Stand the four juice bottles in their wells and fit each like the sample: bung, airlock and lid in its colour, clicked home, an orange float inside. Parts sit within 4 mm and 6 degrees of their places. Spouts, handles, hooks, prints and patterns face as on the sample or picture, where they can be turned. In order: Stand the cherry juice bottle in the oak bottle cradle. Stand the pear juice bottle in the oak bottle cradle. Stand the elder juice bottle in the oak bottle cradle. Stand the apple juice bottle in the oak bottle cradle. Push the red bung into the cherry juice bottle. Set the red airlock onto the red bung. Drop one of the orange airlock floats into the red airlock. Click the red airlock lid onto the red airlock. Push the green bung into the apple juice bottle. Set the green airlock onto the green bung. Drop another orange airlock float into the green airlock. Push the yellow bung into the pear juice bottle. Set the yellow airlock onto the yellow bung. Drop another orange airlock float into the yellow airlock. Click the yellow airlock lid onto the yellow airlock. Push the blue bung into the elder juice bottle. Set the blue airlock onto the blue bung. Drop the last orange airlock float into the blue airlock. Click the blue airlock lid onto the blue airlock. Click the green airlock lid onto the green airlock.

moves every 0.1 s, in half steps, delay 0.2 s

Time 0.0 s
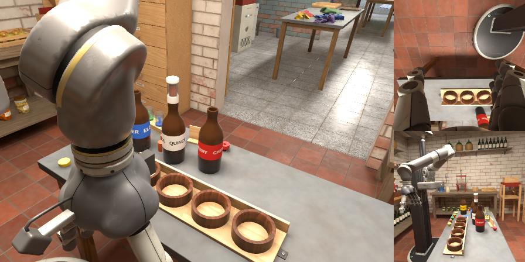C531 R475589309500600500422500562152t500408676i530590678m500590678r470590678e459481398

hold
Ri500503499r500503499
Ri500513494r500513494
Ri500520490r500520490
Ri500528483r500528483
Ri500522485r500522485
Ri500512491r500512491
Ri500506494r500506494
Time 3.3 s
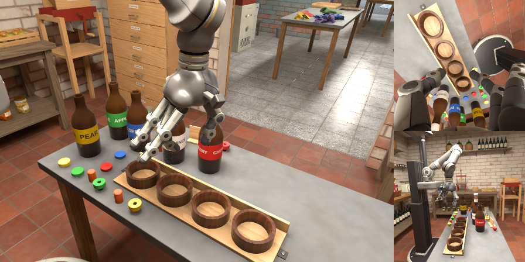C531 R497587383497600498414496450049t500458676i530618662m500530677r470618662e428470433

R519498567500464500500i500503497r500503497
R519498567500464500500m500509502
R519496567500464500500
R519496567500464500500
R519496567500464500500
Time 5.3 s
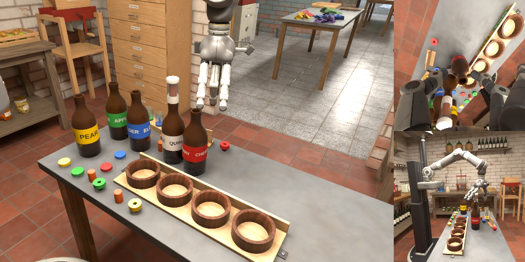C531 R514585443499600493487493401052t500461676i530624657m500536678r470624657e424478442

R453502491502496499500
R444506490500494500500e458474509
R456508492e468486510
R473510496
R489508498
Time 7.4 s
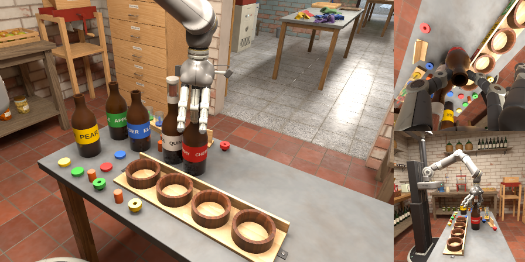C531 R501601441499600494490494401027t500474675i530620661m500524677r470620661e418479447

R500496500i500492506r500492506
R500486500t500530487i500492505r500492505
R501472497i500492505r500492505
R500448490i500492505r500492505
R498432479502498499500t500531486i500492505m500454474r500492505
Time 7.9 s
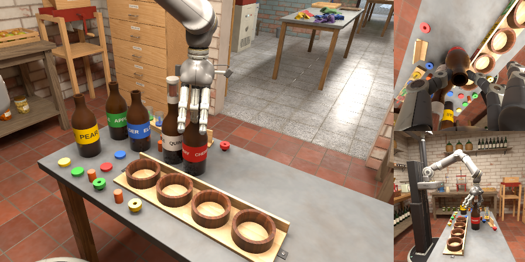C531 R501601441499600494490493401026t500474675i530608670m500523677r470608670e418479447

R493426461500490500500
R485420442500482500500
R472432427500476500500
R461452418498474501500
R456474418498474501500
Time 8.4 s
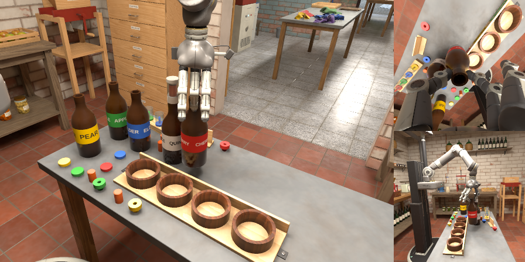C531 R499584431500600494499494400026t500474675i530599675m500523677r470599675e414466441

R456490426498476501500
R462500437498480501500
R472504452497488499500
R484506470497494499500
R493504486
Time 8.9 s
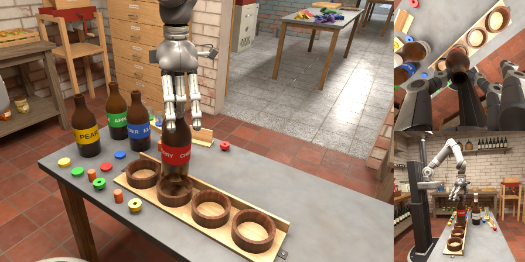C531 R487582411501600494521494403026t500473675i530599675m500523677r470599675e410452429

R497500495
R496496498
hold
hold
hold
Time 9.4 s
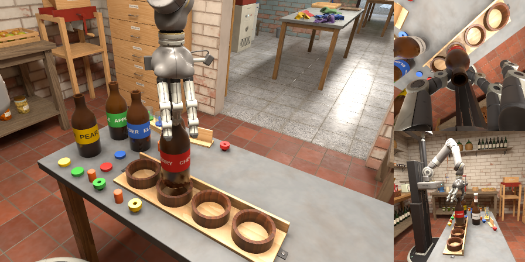C531 R486584407502600493523493403026t500473675i530599675m500523677r470599675e411451428

R500502500
R499514498
R499526498
R499530498e518522512
R497532499
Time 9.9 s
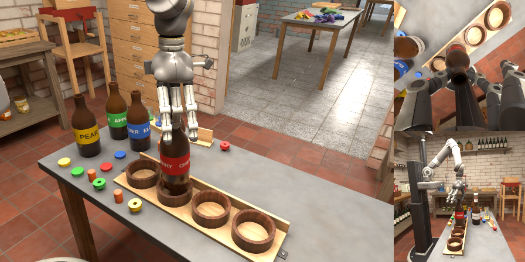C531 R486587407502600493523493403026t500473675i530599675m500523677r470599675e412452429

R497528499
R497520499
R500512500
R500508500
R497506499
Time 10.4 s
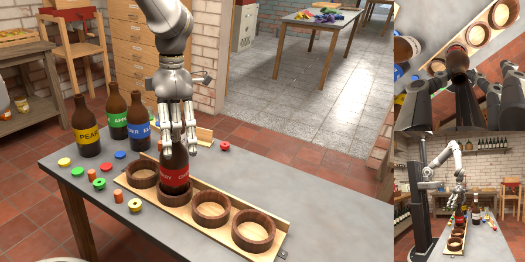C531 R485597407501600493523493403026t500473675i530599675m500523677r470599675e417458432

hold
R499504503
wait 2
R500508500t500523491m500463483
R500504500t500508498m500486496
Rt500499500m500501500
Rt500498500m500502500
